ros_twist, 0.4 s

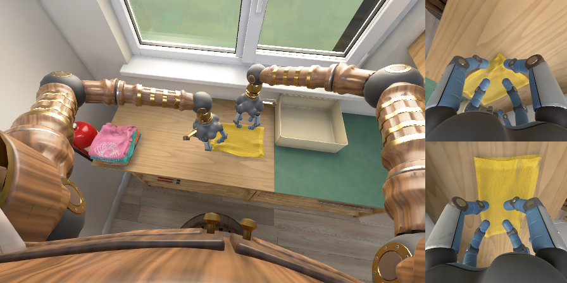R 675 -72 949, -14 0 -99, -70 71 10, 52, tips 0 -35 179, 36 0 179, 0 36 179, -36 0 178. L 545 87 943, 1 -12 -99, -1 99 -12, 53, tips 0 36 178, 36 0 179, 0 -36 178, -36 0 179. Base. Camera 103 11 1774, 46 7 -88, 15 -99 0

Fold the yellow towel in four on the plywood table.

right_twist: {linear: {x: 0.039, y: 0.122, z: -0.002}, angular: {x: -0.10, y: -0.02, z: 0.02}}
right_gripper: {position: 0.052}
right_thumb: {thumb_x: 0.000, thumb_y: 0.000, thumb_z: 0.000}
right_index: {index_x: 0.000, index_y: 0.000, index_z: 0.000}
right_middle: {middle_x: 0.000, middle_y: 0.000, middle_z: 0.000}
right_ring: {ring_x: 0.000, ring_y: 0.000, ring_z: 0.000}
left_twist: {linear: {x: 0.000, y: 0.001, z: -0.012}, angular: {x: 0.02, y: -0.03, z: 0.69}}
left_gripper: {position: 0.052}
left_thumb: {thumb_x: 0.000, thumb_y: 0.000, thumb_z: 0.000}
left_index: {index_x: 0.000, index_y: 0.000, index_z: 0.000}
left_middle: {middle_x: 0.000, middle_y: 0.000, middle_z: 0.000}
left_ring: {ring_x: 0.000, ring_y: 0.000, ring_z: 0.000}
cmd_vel: {linear: {x: 0.000, y: 0.000}, angular: {z: 0.000}}
